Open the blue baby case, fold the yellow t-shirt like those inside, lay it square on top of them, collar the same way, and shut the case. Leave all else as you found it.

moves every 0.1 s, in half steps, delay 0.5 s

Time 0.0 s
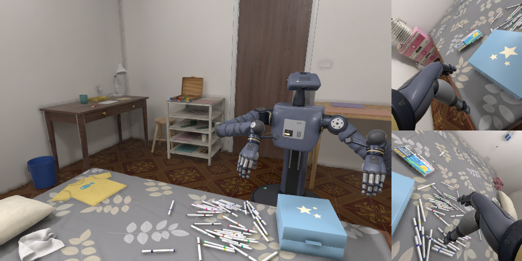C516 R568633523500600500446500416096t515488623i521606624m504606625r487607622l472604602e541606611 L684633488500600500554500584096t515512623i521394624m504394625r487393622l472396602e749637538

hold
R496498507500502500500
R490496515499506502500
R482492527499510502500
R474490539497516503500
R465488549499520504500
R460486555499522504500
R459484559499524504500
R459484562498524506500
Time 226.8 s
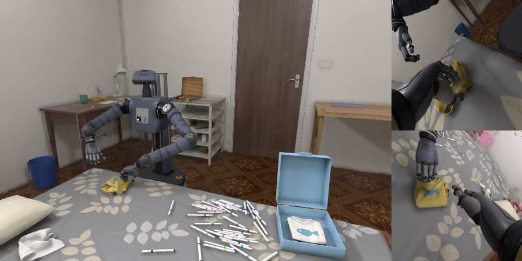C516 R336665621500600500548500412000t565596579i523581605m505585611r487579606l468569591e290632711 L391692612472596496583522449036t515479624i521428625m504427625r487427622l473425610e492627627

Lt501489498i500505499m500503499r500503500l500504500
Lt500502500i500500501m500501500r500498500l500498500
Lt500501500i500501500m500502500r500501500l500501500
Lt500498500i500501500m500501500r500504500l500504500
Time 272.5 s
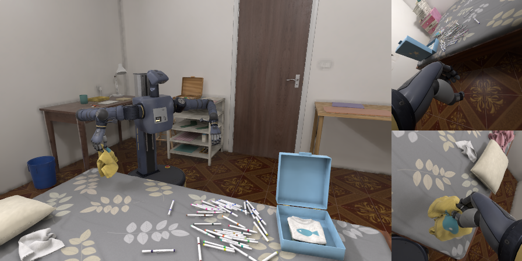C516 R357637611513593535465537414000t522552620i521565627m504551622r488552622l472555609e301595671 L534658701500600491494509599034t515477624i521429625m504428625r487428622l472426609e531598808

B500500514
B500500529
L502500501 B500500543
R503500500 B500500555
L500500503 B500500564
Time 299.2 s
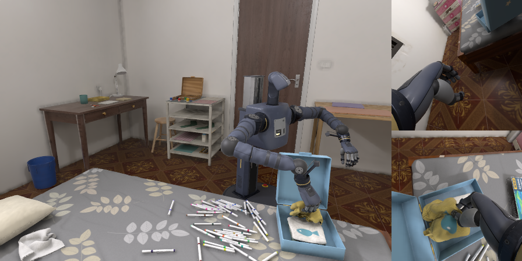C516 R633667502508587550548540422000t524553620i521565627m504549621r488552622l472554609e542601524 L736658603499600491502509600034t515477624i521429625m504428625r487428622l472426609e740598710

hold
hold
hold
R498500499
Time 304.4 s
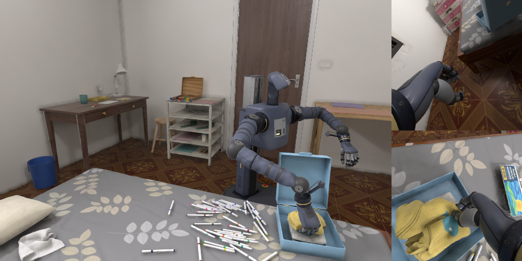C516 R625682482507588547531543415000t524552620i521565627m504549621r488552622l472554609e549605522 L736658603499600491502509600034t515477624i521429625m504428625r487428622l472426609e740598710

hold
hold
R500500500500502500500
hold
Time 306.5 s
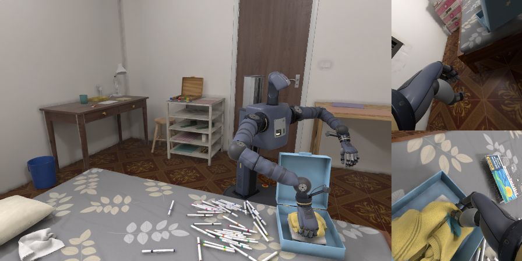C516 R626685481512592537504537407000t524552620i522565627m504549621r488552622l472554609e550606521 L736658603499600491502509600034t515477624i521429625m504428625r487428622l472426609e740598710

R500508500497508503500
hold
R497506500
hold
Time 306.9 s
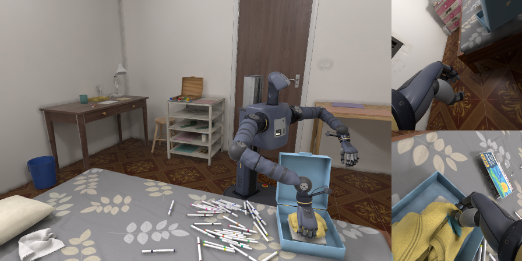C516 R626686480513593533494534406000t524552620i522565627m505549622r488552622l472554609e551606521 L736658603499600491502509600034t515477624i521429625m504428625r487428622l472426609e740598710

hold
hold
R497508500500500503500t498527481m500497498
R497510497497500503500t496517490i498474490m500500499r500502500l500502500
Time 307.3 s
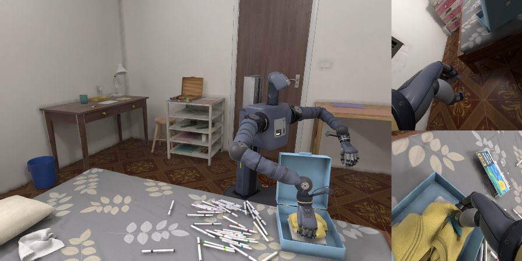C516 R626686480513594531491533406000t523552620i522565627m504549622r488552622l472554609e552606521 L736658604499600491502509600034t515477624i521429625m504428625r487428622l472426609e740598710

Rt493494501i499489496m500509502r500508500l500506500
R496508499496502502500t492483504i500494498m500510504l500506500
R496506499495502503500t492474504i501502498m500517503r500510499l500513500
R497504500496500502500t493480503i501500499m500509502r500505500l500506500
R500502500494500500500t495478501i500511500m500512501r500510500l500509500
R498502499494500500500t498490500i500507500m500508501r500505500
R498502499496500502500t501496500i500511500m500512501r500507500l500507500
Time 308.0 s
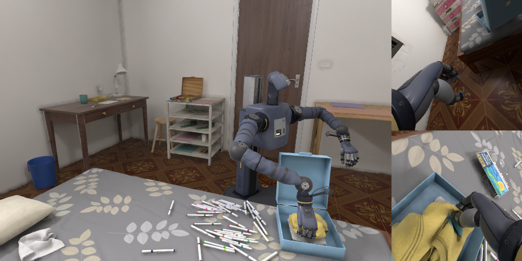C516 R626687480512595530490531405000t522551620i520565627m504551622r488554622l472556609e552607521 L736658604499600491502509600034t515477624i521429625m504428625r487428622l472426609e740598710

R498504499496500502500t502502500i500509500m500510501
R500504500497500500500m500509501
Rt501502500i500502501m500507502
Ri500497500
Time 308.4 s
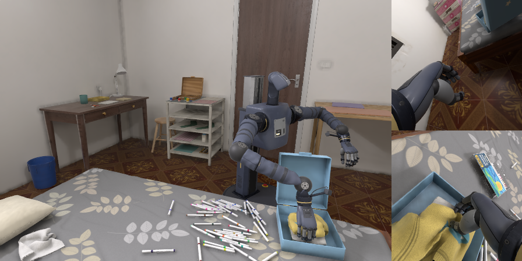C516 R625687479512596525489526404029t513522624i521566625m504566624r488567622l472568609e552607521 L736658603499600491502509600034t515477624i521429625m504428625r487428622l472426609e740598710

Ri500495500
Rm500506503
hold
R500502497m500505503
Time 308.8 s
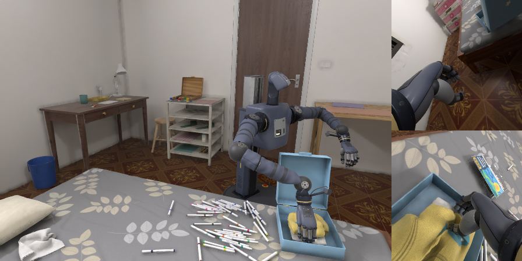C516 R625687479511597522489524403037t515522624i521576625m504572624r488571622l472573609e552607521 L736658604499600491502509600034t515477624i521429625m504428625r487428622l472426609e740598710

R500500497
R498496496
R498492496m500504502
R500486494m500496499
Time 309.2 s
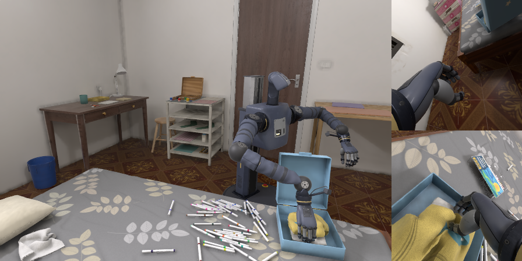C516 R625687479511597522489523403034t515523624i521571625m504572625r488571622l472573609e552607521 L736658604499600491502509600034t515477624i521429625m504428625r487428622l472426609e740598710

R498484496m500495498
R498484496m500495498
R500484497m500498499
R500484500
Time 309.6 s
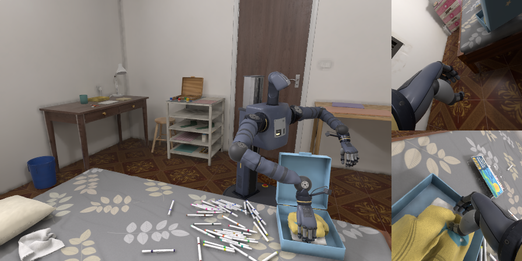C516 R625686478511597523489524404036t515523624i521571625m504577627r488571622l472573609e551607521 L736658603499600492502509600034t515477624i521429625m504428625r487428622l472426609e740598710

R500484500
R500486500e498488499
R500486500
R500484500
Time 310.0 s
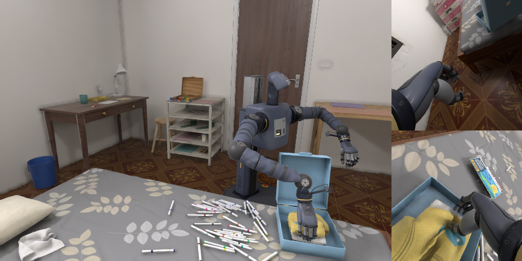C516 R625683477511597523489524404033t515523624i521571625m504571625r488571622l472573609e551605521 L736658603499600491502509600034t515477624i521429625m504428625r487428622l472426609e740598710

R500484500
R500484500
R500484500
R500484500
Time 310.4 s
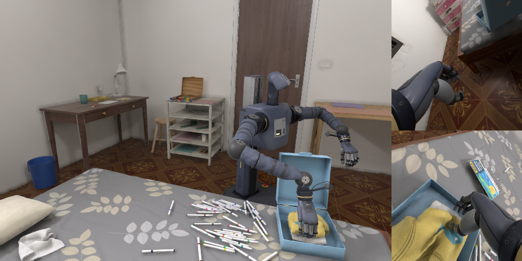C516 R625680477511597523489524403033t515523624i521571625m504571625r488571622l472573609e550604521 L736658603499600491502509600034t515477624i521429625m504428625r487428622l472426609e740598710

R500488500
R500492500
R500494500
hold
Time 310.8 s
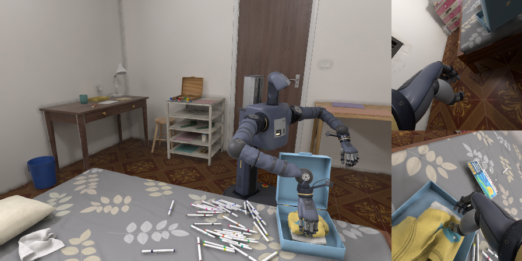C516 R625677478511597523489524404033t515523624i521571625m504571625r488571622l472573609e550603521 L736658603499600491502509600034t515477624i521429625m504428625r487428622l472426609e740598710

R500498500
hold
hold
R502498501500496500500
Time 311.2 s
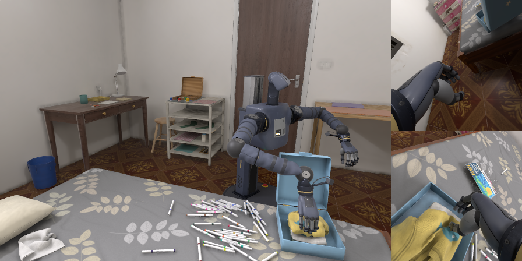C516 R625674478511597523489524404033t515523624i521571625m504571625r488571622l472573609e549602521 L736658603499600491502509600034t515477624i521429625m504428625r487428622l472426609e740598710

R502494504497490500500l500501500
R503490508497484500500
R505488512497480500500t500499500i500501500r500501500
R508486515497474500500
R510486516497470500500m500501500
R511486518498470499500
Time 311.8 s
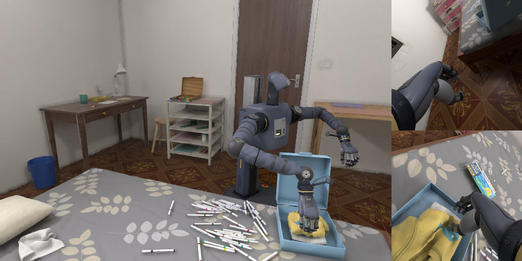C516 R625674478510597523491524403033t515523624i521571625m504571625r488571622l472573609e549602521 L736658603499600491502509600034t515477624i521429625m504428625r487428622l472426609e740598710

R510488519497470497500t500499500r500501500l500501500
R510490519496470499500
R511492521497470500500i500501500m500501500
R511492521497470500500
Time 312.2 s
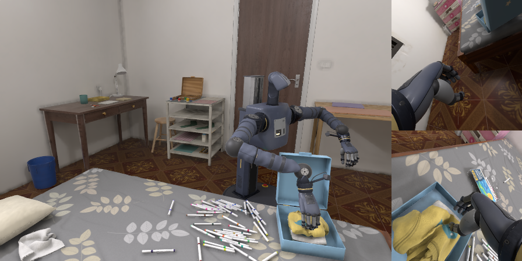C516 R626671480506597522508521403034t515522624i521572625m504571625r488572622l472574609e546601522 L736658603499600491502509600034t515477624i521429625m504428625r487428622l472426609e740598710

R511494521496470499500l500501500
R510496522496470499500
R511498523497470497500t500499500r500501500
R513500522498470496500e492492503
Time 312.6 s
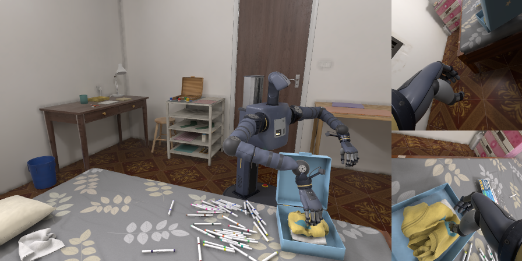C516 R628669484502598520529519406036t515521624i521572625m504572625r488573622l472575609e544600523 L736658603499600491502509600034t515477624i521429625m504428625r487428622l472426609e740598710

R513502522500472494500i500501500m500501500l500501500
R511502523498472493500
R511504523498470493500t500499500
R513504525498470493500
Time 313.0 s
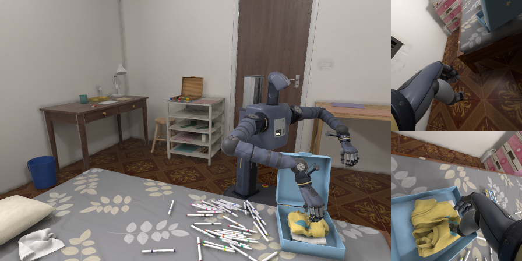C516 R630667489498598518550516415037t515521624i521573625m504573625r488573622l472575609e542600524 L736658603499600491502509600034t515477624i521429625m504428625r487428622l472426609e740598710

R513504525498472493500i500501500r500501500
R513506525498472493500
R514508526498470493500t500499500m500501500l500501500
R516510527499470492500
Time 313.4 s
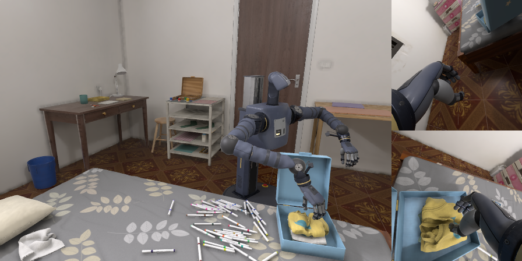C516 R633668494499599516568512428038t515520624i521574625m504574625r488574622l472576609e541599525 L736658603499600491502509600034t515477624i521429625m504428625r487428622l472426609e740598710

R514512526499472492500
R513512525500474494500
R513510522498478496500
R510508516498482496500
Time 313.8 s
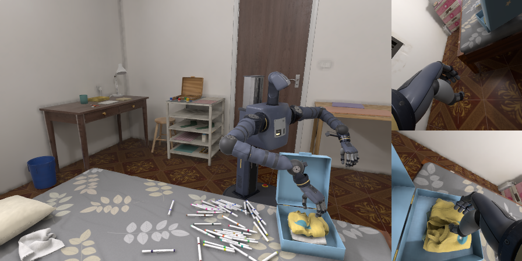C516 R636669499500599514583508444039t515520624i521574625m504574625r488575622l472576609e540600525 L736658603499600491502509600034t515477624i521429625m504428625r487428622l472426609e740598710

R506506511500488497500
R503502505501494498500
hold
hold
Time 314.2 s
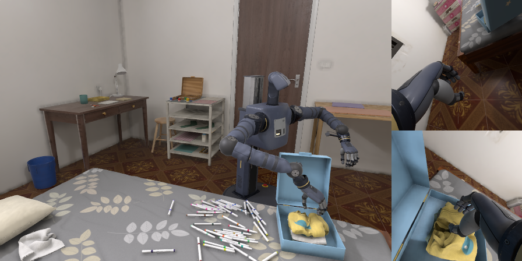C516 R639671504502599514592503461041t515519624i521575625m504575625r488575622l472577609e541601525 L736658603499600491502509600034t515477624i521429625m504428625r487428622l472426609e740598710

hold
R500504500
R500506500
R502510501
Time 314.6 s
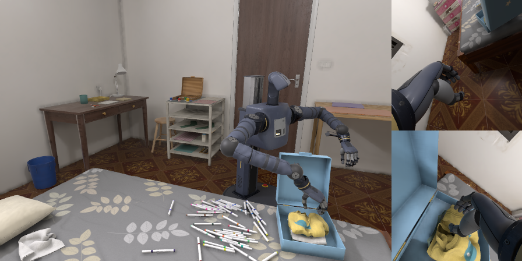C516 R641672507503599514595501470041t515519624i521575625m504575625r488575622l472577609e542602525 L736658603499600491502509600034t515477624i521429625m504428625r487428622l472426609e740598710

R503512500t501501500i500501500
R504516501i500499500m500499500
R504518501498500499500t501500500i500501500r500499500l501499500
R503520500t500505500i500498500m500498500
R501520498t500501500i500499500m500499500l500499500
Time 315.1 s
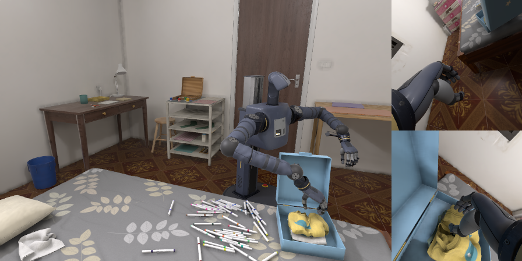C516 R641673507503599514595501470041t515519624i521575625m504575625r488575622l472577609e542602525 L736658603499600491502509600034t515477624i521429625m504428625r487428622l472426609e740598710

R500518500t500505499i500497500m500498499
R499518502t500498500i500500501m500501500
R500518500m500501500
R501518498i500501500e505500497
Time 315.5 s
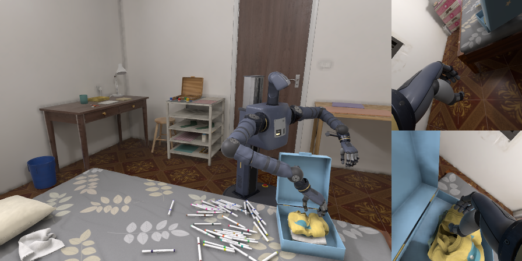C516 R642677507504599513595501470040t515520624i521575625m504574625r488575622l472577609e543604524 L736658603499600491502509600034t515477624i521429625m504428625r487428622l472426609e740598710

R500520500e510498495
R502518501e508504497
R500516500
R498514499
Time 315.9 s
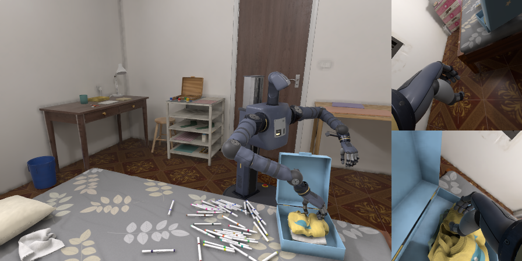C516 R642681507504599513595501470036t515522624i521573626m504573625r488574622l472576609e544605524 L736658603499600491502509600034t515477624i521429625m504428625r487428622l472426609e740598710

R500512500
R500510500
hold
hold
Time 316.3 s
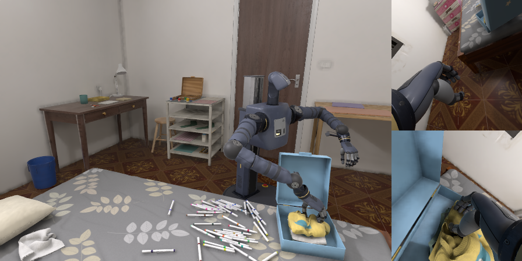C516 R642685507504599513595500470038t515520624i521574625m504574625r488574622l472576609e546605523 L736658603499600491502509600034t515477624i521429625m504428625r487428622l472426609e740598710

Rt499502500i500498500m500499501r500499500l500498500
Rt500512498i500494499m500498500r500495500l500495500
R496508502t502525493i499487497m500495499
Rt503532489i499483496m500492498r500495500l500495500
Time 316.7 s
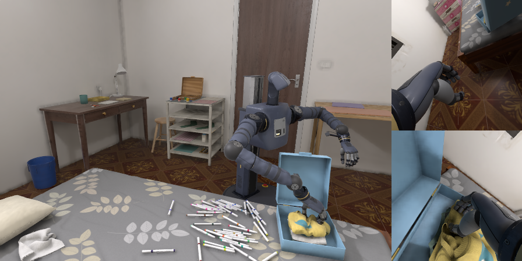C516 R642686507504599513595500470038t515520624i521574625m504573624r488573621l472576609e546606523 L736658604499600491502509600034t515477624i521429625m504428625r487428622l472426609e740598710

R496508502t502518495i500490498m500493499r500495500l500496500
Rt500501501i500498500m500496500r500494500l500495500
Rt499494503i500499500m500498501r500494500l500495500
Rt499493503i500499500r500495500l500495500
R494508500t499492503i500501501r500498500l500499500
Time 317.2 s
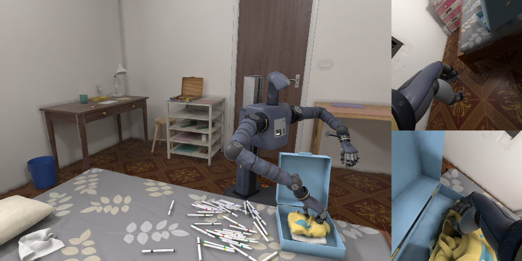C516 R642686507504599513595500470007t517543618i520561623m504568623r488569621l472571609e546606523 L736658604499600491502509600034t515477624i521429625m504428625r487428622l472426609e740598710

Rt499489504i500506502m499503502r500501500l501502500
Rt499489503i500504502m499501502r500502500l501504500
R493510502t499494502i500501501m500499501r500499500l500501500
Rt500508498i500496499m500499500r500496500l500497500
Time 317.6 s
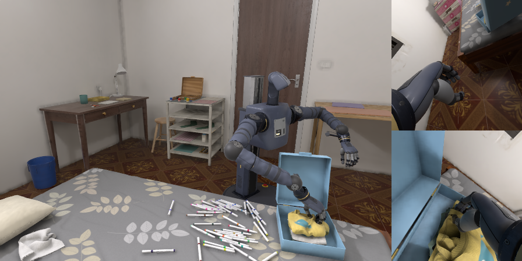C516 R642686507505599512595499470006t516541620i521560623m505565624r488564622l472565609e546606523 L736658604499600491502509600034t515477624i521429625m504428625r487428622l472426609e740598710

Rt502521494i500490497m500496499l500496500
Rt503525490i500488495m500495498r500496500l500496500
Rt502521490i500489496m500494498
Rt502520489i499487495m500493498r500496500l500498500
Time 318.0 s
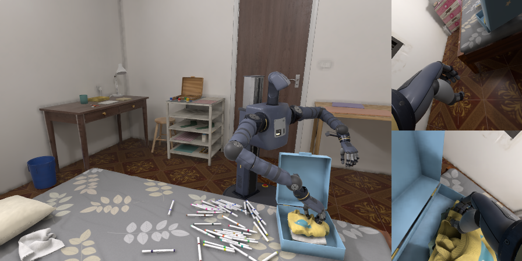C516 R642686507505599512595499470019t515531624i521565625m504565625r488565622l473567609e546606523 L736658604499600491502509600034t515477624i521429625m504428625r487428622l472426609e740598710

Rt503523487i499484494m500493498
R493510502t504527484i499481493m500491498l500499500
Rt504528483i499480492m501491497r500497500l500499500
Rt504529482i498479491m501490496r500493497l500498500
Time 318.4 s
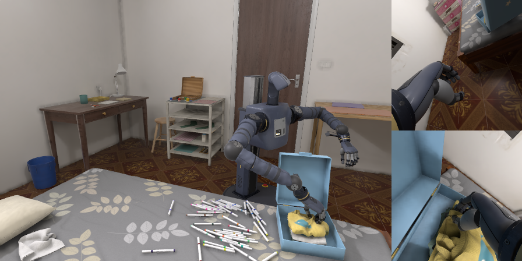C516 R642686506505599512595499470001t516545620i521560623m504562623r488562622l472562609e546606523 L736658604499600491502509600034t515477624i521429625m504428625r487428622l472426609e740598710

R493512502l500497500
Rt505529482i501478491
Rm500490497
R493510502
Rt506530481i502477490
R493512502i502476490m501489496l500499500
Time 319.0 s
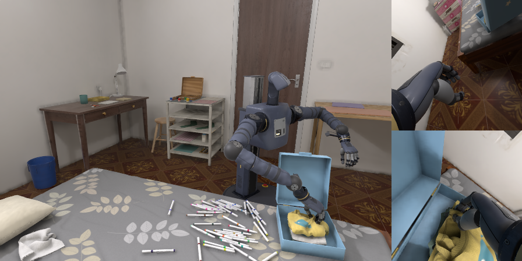C516 R642687506505599512595499470000t515547620i517560624m504560623r487557621l472560609e546606523 L736658604499600491502509600034t515477624i521429625m504428625r487428622l472426609e740598710

hold
hold
hold
hold
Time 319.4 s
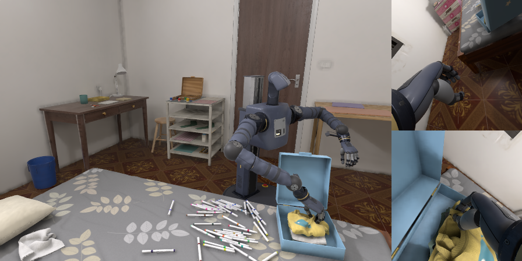C516 R642687507505599512595499470000t516547620i520560625m504560624r487555619l472558609e546606523 L736658604499600491502509600034t515477624i521429625m504428625r487428622l472426609e740598710

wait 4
R493510502
R493506502
R493502502502500504500
R493496502
R494490500503500503500
R496486499m500489496
R497484497502500501500t506531481
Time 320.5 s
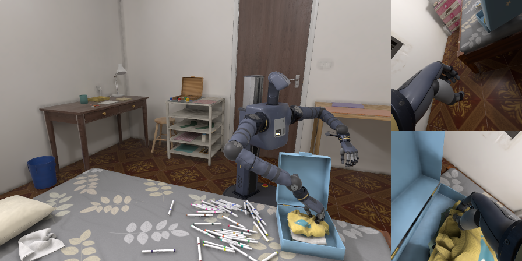C516 R642687506505599512595499470000t515547620i517560625m505560623r488555619l472557609e546606523 L736658604499600491502509600034t515477624i521429625m504428625r487428622l472426609e740598710

R498484496l500499500
R498482496t506531480i503475489
R497484497
R496484499t506531480m501488495
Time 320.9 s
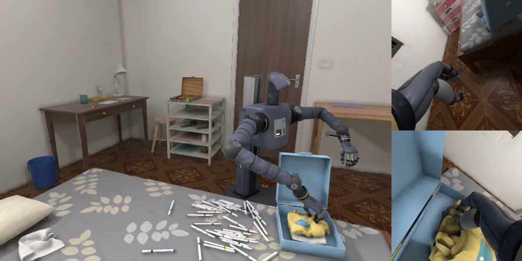C516 R641685507503599514595501470000t515547620i517560625m505559624r488554619l472557609e545605524 L736658603499600491502509600034t515477624i521429625m504428625r487428622l472426609e740598710

R497484497l500499500
R495484496
R495484496t504532480
R495484496
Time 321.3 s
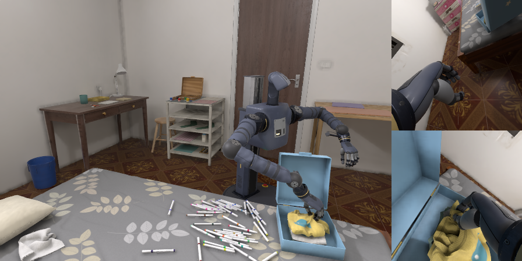C516 R640682506502599514595502470000t516547621i520560625m504559625r488554619l472556609e544604524 L736658603499600491502509600034t515477624i521429625m504428625r487428622l472426609e740598710

R495484496i497475489
R495486496t503532479m500487494
R495488496t504532479i497474488
R497492497l500499500
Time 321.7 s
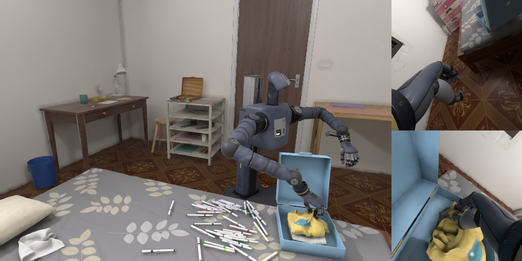C516 R639678505502599514595502470000t518547621i523560625m505559625r488554619l472556609e542603525 L736658603499600491502509600034t515477624i521429625m504428625r487428622l472426609e740598710

R498494499i499473488
hold
R500498500
hold
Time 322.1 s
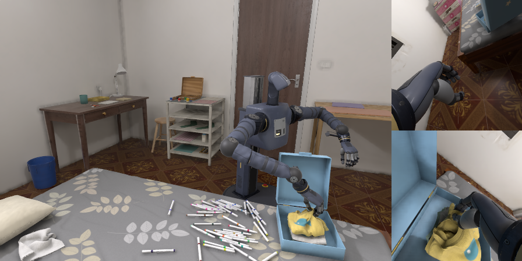C516 R638675505502599514595502470000t516547621i520561626m504559625r488554619l472556609e541602525 L736658603499600491502509600034t515477624i521429625m504428625r487428622l472426609e740598710

hold
hold
hold
hold
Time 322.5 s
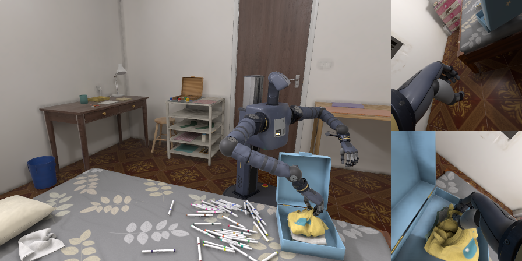C516 R638674504502599514595502470000t517547621i520561626m503558625r488554619l472555609e541602525 L736658603499600491502509600034t515477624i521429625m504428625r487428622l472426609e740598710

R498498499500500503500
R498494499502500504500
R497490497500500506500
R495488496500500506500
R495486496502498507500
R495484496502498510500
R495484496502500510500
R495484496502500510500
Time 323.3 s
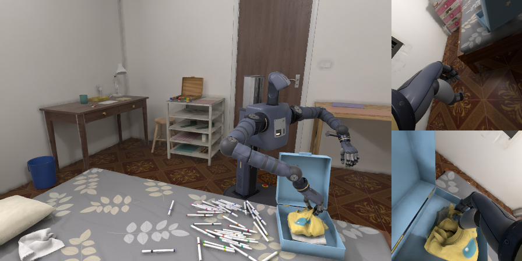C516 R638673504500599515595504470000t517547621i520561626m503558625r488554619l472555609e541601525 L736658603499600491502509600034t515477624i521429625m504428625r487428622l472426609e740598710

R495484496502498510500
R495486496502498510500
R496488499502498510500
R496488499502498510500
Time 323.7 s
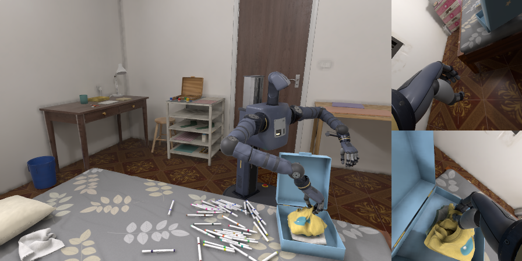C516 R636670503494599516595510471000t517547621i520560626m503558625r488554619l472555609e542600524 L736658603499600491502509600034t515477624i521429625m504428625r487428622l472426609e740598710

R495488496502498510500
R495490496504498511500
R497490497502498513500
R497490500502498513500
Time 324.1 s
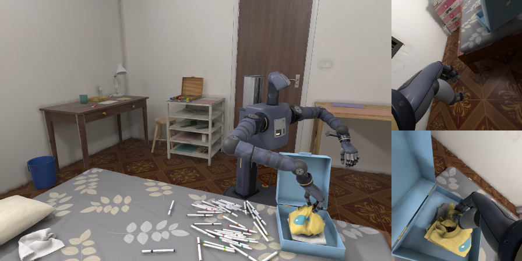C516 R635667503487598517594517472000t517547621i520560626m503558625r488554619l472555609e544599523 L736658603499600491502509600034t515477624i521429625m504428625r487428622l472426609e740598710

R496490499502500513500
R496492499502500513500
R498492499504498511500
R498494499502498510500e514490493
